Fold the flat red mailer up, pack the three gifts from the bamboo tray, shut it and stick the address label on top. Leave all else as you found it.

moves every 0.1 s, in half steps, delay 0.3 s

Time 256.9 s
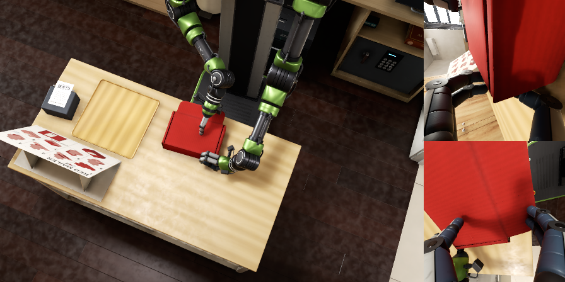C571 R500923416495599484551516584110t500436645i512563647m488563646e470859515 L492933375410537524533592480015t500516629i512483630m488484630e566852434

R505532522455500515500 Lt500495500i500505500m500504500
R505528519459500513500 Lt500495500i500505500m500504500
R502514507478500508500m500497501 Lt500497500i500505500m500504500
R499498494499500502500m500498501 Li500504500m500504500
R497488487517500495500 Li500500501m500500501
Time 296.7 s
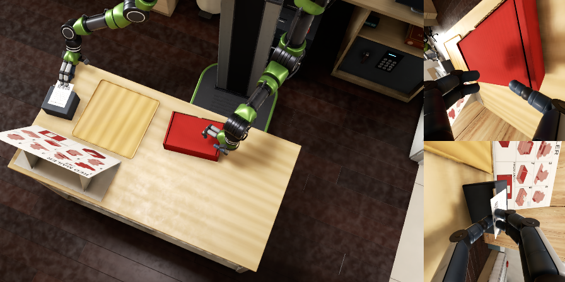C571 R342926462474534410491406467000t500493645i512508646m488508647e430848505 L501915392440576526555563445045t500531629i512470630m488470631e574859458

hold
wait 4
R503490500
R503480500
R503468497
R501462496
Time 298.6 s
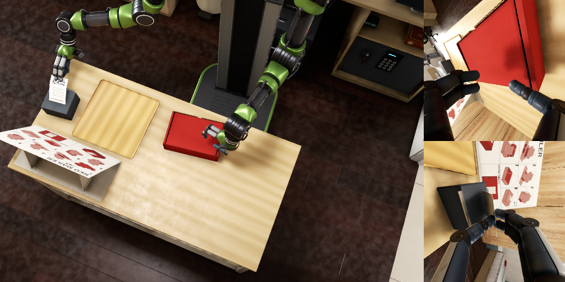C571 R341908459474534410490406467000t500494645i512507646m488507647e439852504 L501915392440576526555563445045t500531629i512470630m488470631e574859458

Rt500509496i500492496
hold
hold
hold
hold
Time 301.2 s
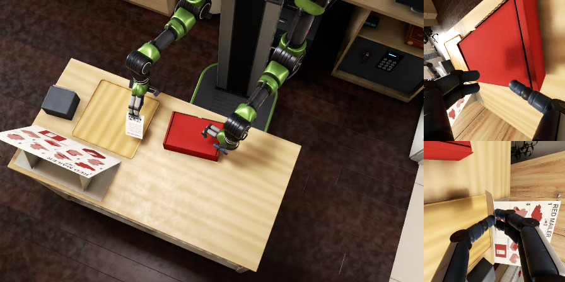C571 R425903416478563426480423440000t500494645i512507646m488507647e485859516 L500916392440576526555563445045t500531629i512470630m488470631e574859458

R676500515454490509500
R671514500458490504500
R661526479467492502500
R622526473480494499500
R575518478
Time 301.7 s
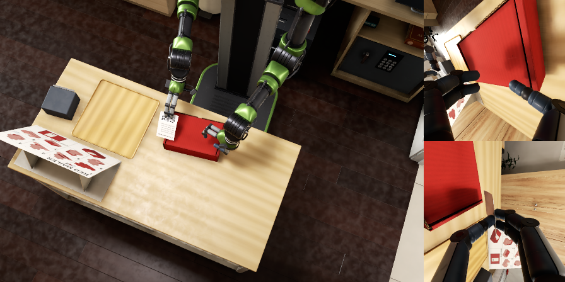C571 R460903416474547416490412454000t500494645i512507646m488506647e480853540 L501915393440576526555563445045t500531629i512470630m488470631e574859458

hold
hold
hold
hold
hold
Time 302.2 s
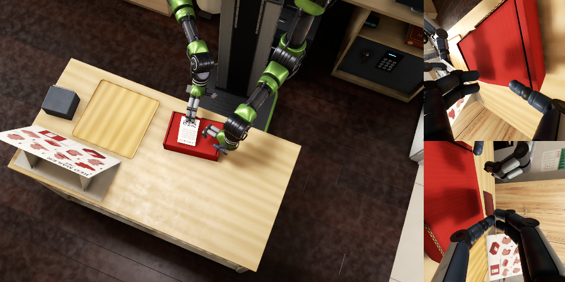C571 R481906412477534409492406467000t500494645i512507646m488506647e465853537 L500916392440576526555563445045t500531629i512470630m488470631e574859458

R502500501
hold
hold
L502498501
hold
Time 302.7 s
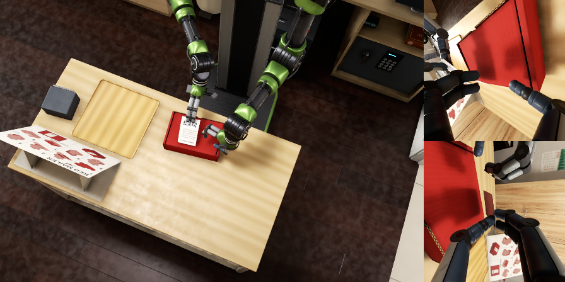C571 R481906412477534409492406467000t500494645i512507646m488506647e465854537 L500916392440576526555563445045t500531629i512470630m488470631e574859458

hold
R500514500 L479500506497500497500
R500528500 L454500512494500495500
R499536504501500498500 L434502518494498492500
R501532508504500498500 L424500521492498491500
R503530515510500498500 L422502519492498491500
R506528518514498496500 L424502521494498492500
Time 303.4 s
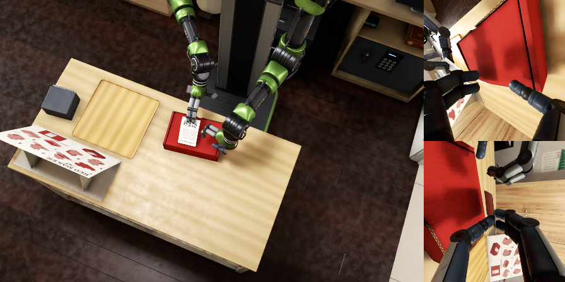C571 R482907412477534409492406467000t500494645i512507646m488506647e465854537 L499916393440576525556562445045t500531629i512470630m488470631e573859458

R506528518519498495500 L424506521495498493500
R505528517522500495500 L424510521497498495500
R506524512526500493500 L425516519
R504522511526500493500 L431522518
R503514505519500495500 L450526514
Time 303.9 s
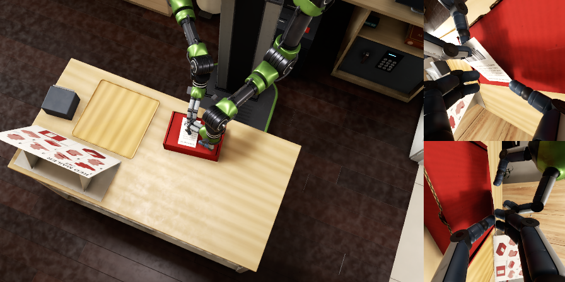C571 R482914414478540411490408461000t500494645i512507646m488506647e466854536 L483917396445581521560555442045t500531629i512470630m488470631e566858454

R502506504513500497500 L472528508
L492528504
Ri500490495 L500524503
L502520501
R502500501 L503518503
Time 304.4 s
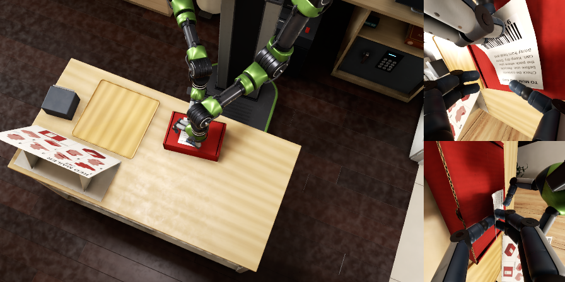C571 R482919416480554418487416448000t500494645i512507646m488506647e468855534 L471921399446582520561554442045t500531629i512470630m488470631e558856451

L502516504t500503502
Lt500505503
L501512506t500507504
Lt500509504
Lt500510505
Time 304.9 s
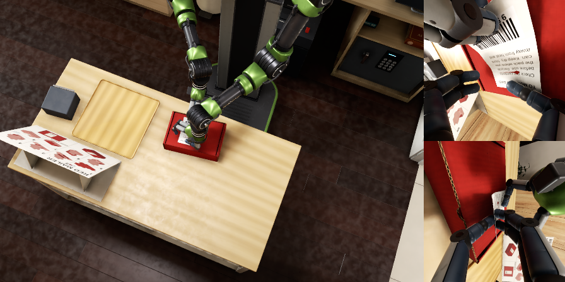C571 R482919416480555419487416447000t500494645i512507646m488506647e468855533 L471924399446582519561554442040t500527627i512470630m488470631e558855450

Lt500511505
Lt500512506
Lt500513506
R500500500 Lt500513506
R498502499 Lt500514506
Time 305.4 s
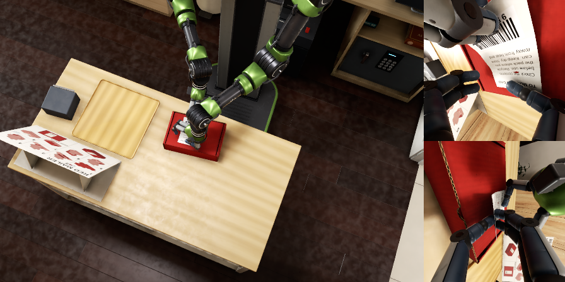C571 R482919416480555419487416447000t500494645i512507646m488506647e468855533 L471924399447583519562553442040t500527627i512470630m488470631e557855450

Lt500515506
Lt500516506
Lt500516506
Lt500517506
Lt500517506
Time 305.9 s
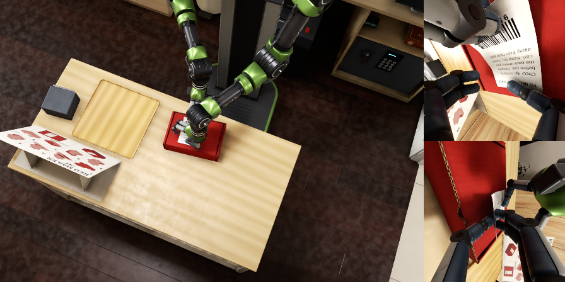C571 R482919416480555419487416447000t500494645i512507646m488506647e468855533 L471924399447583518562553442041t500528628i512470630m488470631e557855450

Lt500518506
Rt500504498i500495498m500495498
Rt500501500i500499500m500499500 Lt500519505
Rt500498500i500502500m500502500
Rt500497500i500503500m500503500 Lt500520505
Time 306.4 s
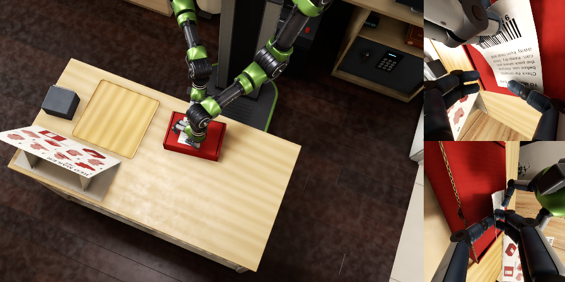C571 R482919416480554419487416447000t500494645i512507646m488506647e469855533 L471923399447583518562553442042t500529629i512470630m488470631e557855450

Rt500496500i500504500m500504500
Rt500490500i500508500m500508500 Lt500520505
Rt500490500 Lt500521505
Rt500490499i500504500
hold
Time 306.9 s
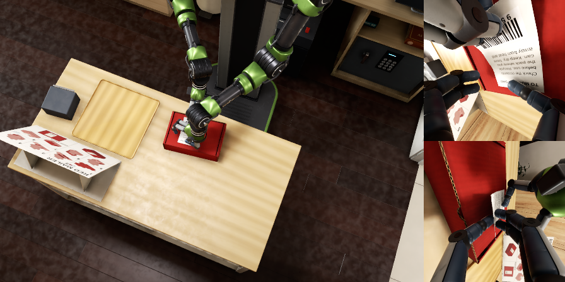C571 R482919416480554419487416447001t500491646i512509646m488509647e469855533 L471923399447583518562553442043t500530629i512470630m488470631e557855451

Lt500521505
Rt500499500i500501501 Lt500522505
hold
R499502502t500501500
R500506500t500503500
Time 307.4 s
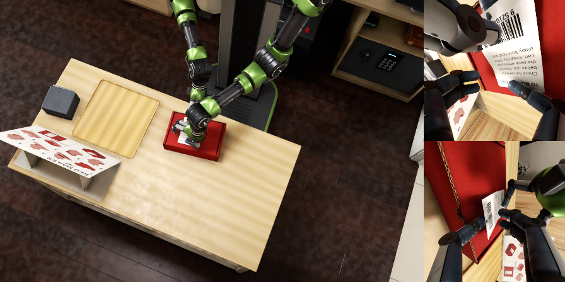C571 R482919416480554419487416447019t500479645i512515646m488516647e469855533 L471923399447583518562553442043t500530629i512470630m488470631e557855451

R500510503
R502510507t500503500
R502506510
R503504515t500502500
R507502523 Lt500522505
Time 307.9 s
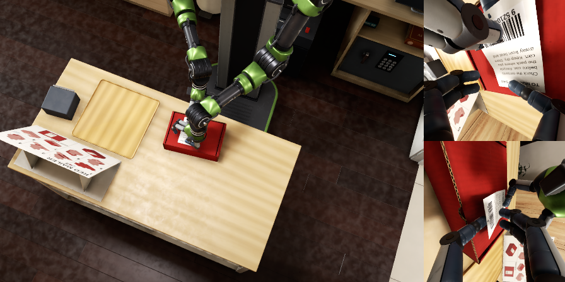C571 R482920416480554419487416447018t500481645i512516647m488516647e469855533 L470923399447583518562553442044t500531629i512470630m488470631e557855450

R509500536t500501500
R513496554
R518492576
R510478601
R491462616t500500499 Lt500519505
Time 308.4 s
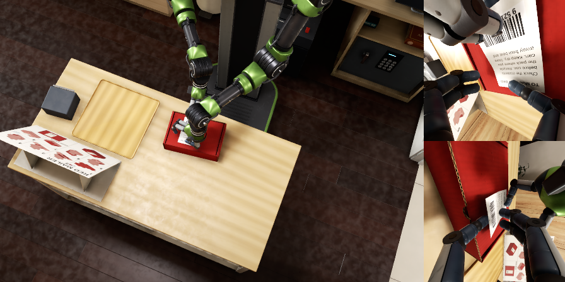C571 R483920418480554418487416448016t500483647i512516647m488516647e467855534 L471923399447583518562553442043t500530629i512470630m488470631e557855451

R465452606
R449448585t500499500
R443448564
R440450552
R449458541 Lt500517505
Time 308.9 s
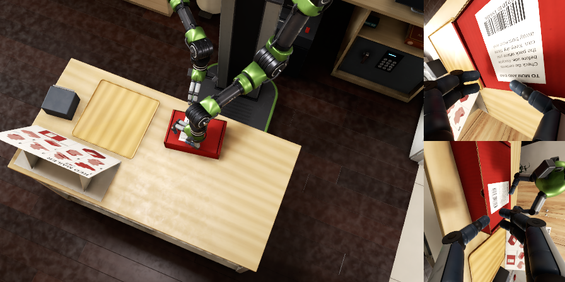C571 R482915438480555419487416447016t500484645i512516647m488516647e457848547 L470923399447583518562552441045t500532629i512470630m488470631e557855450

hold
hold
R494496501
hold
hold
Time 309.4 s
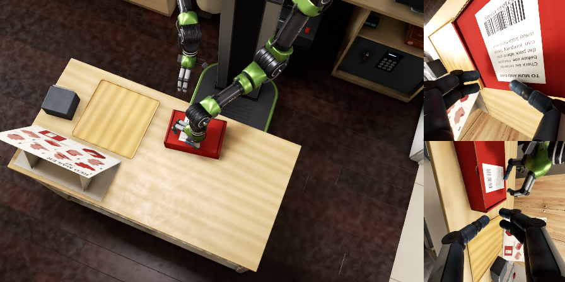C571 R472907447480555419487416447016t500483645i512516647m488516647e464838563 L470923399447583518562552441045t500532629i512470630m488470631e557855450

Lt500517505
L507508513
L511484527503498503500
L516472550
L525474574t500513503
L525490577t500506501
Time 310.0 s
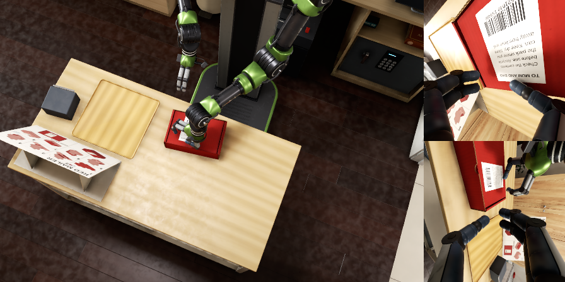C571 R472906447480554419487416447016t500483645i512516647m488516647e465837564 L470922399447583518562552441046t500533630i512470630m488470631e557855451

L518512561t500499499
L511528534t500495498
L506534515t500493497
L504532508503500500500t500493498
L503526505t500495499
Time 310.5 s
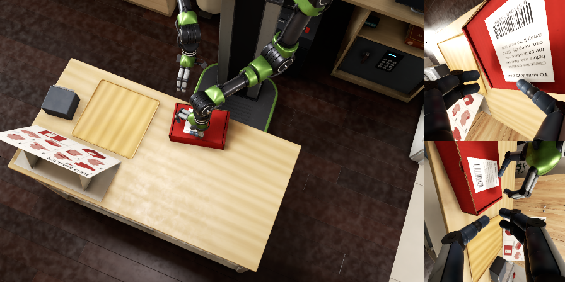C571 R472906447480555419487416447016t500483645i512516647m488516647e465837564 L474919410446582518562554442059t500545634i512470630m488470631e565858458

L502506507t500498501
L502480510
L504468527
L511468553
L515488564
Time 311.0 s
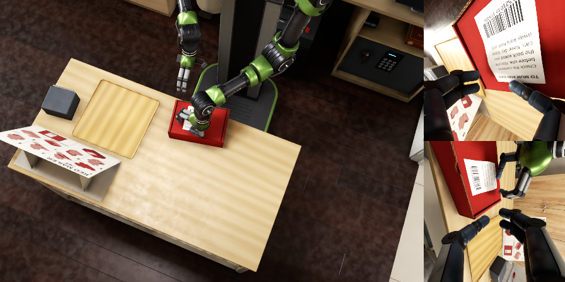C571 R472907447480555419487416447016t500483645i512516647m488516647e465837564 L474923412446582518562553442044t500531629i512470630m488470631e565858458

L513512554t500499500
L510530532
L504534514
L503530505
hold
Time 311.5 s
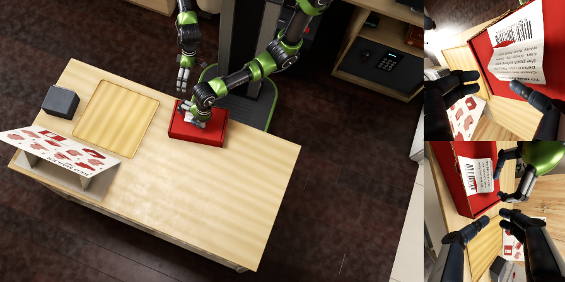C571 R472906447480555419487416447016t500483645i512516647m488516647e465837564 L476920420446582519562554443045t500532630i512470630m488470631e570859462

hold
hold
hold
L524468502500500500500t500504502
L551432500499500502500t500505502
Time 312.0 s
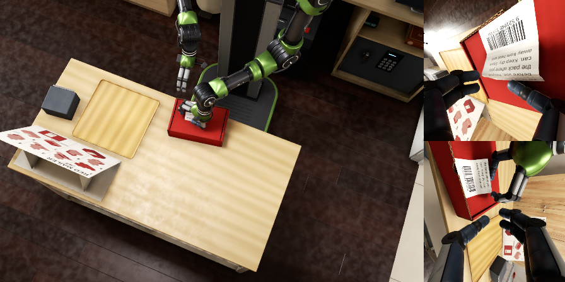C571 R472907447480555419487416447016t500483645i512516647m488516647e465837564 L476923421446582519562554443042t500529628i512470630m488470631e570859463

L593416496493500502500
L624422493490500502500t500500499
L647438494487500503500t500499499
L650450493487500503500
L612466496
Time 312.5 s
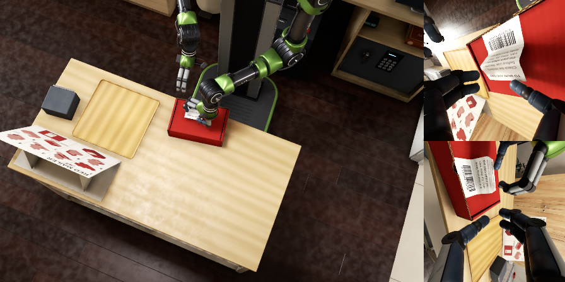C571 R471907447480555419487416447016t500483645i512516647m488516647e465837564 L482916421446582518562553442046t500533630i512470630m488470631e576860465

L564480498
L524492499
hold
hold
hold
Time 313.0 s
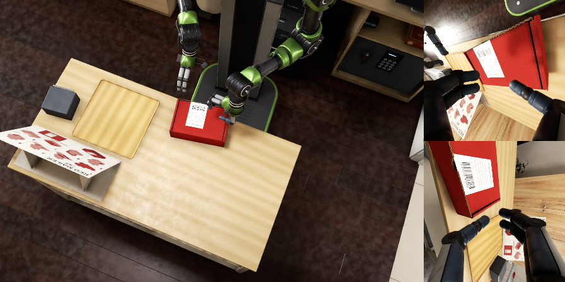C571 R472906447480554419487416447016t500483645i512516647m488516647e465837564 L506907420444582512561550439045t500532629i512470630m488470631e593859478

R532516508506498499500
R563532518513496497500
R592550526521494496500
R605560526525494495500
R604576518524494496500
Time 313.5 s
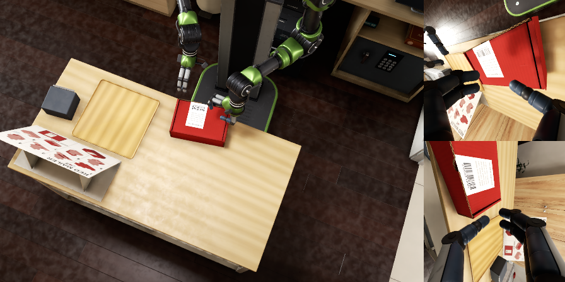C571 R472907447480555419487416447016t500483645i512516647m488516647e464838564 L507907420444582512561550438045t500532629i512470630m488470631e593859478

R599588506519496495500
R589602492515496497500
R581608483514498496500
R558590473
R532558461507500498500
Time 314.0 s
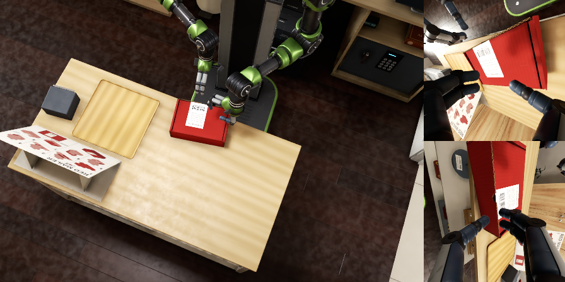C571 R492921451485567427487425435016t500483645i512516647m488516647e442845542 L506907420445582512561550438045t500532629i512470630m488470631e593859478

R508528452
R493510445
R490502443
R488500441
R490500448
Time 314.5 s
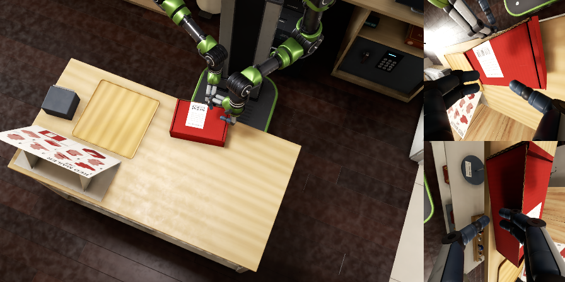C571 R501935444486571431486429431016t500483645i512516647m488516647e451853531 L507907420445582512561550438045t500532629i512470630m488470631e593859478

R490498456
R474478494499500502500
R449448541496500502500
R416422558497500500500
R391406548501500498500
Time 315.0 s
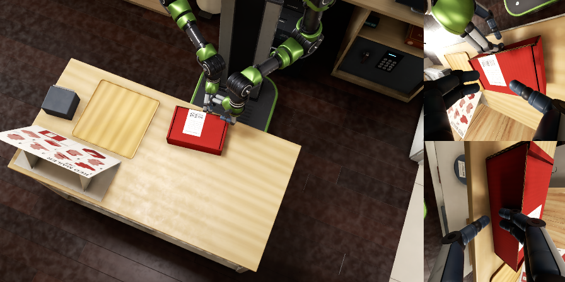C571 R499935434486571431486429431016t500483645i512516647m488515647e460855529 L507907420444582512561550438045t500532629i512470630m488470631e593859478

R376400523506500499500
R368398506508500499500
R365396498511500499500
R359394496513502500500
R372404496511502499500
